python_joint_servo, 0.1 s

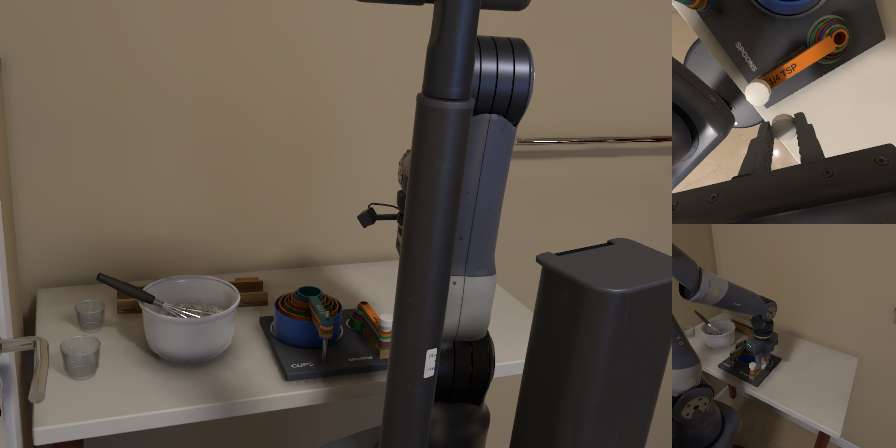R joints 28 3 116 0 61 -90, 296 -125 951, -1 0 -100, 88 -47 0, 26. Torso joints 445. Base. Camera -577 593 1491, 79 -51 -35, -52 -85 7
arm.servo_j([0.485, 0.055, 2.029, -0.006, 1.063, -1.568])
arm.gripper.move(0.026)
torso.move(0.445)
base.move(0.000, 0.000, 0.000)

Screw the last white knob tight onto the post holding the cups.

arm.servo_j([0.357, -0.001, 2.011, 0.000, 1.145, -1.904])
arm.gripper.move(0.000)
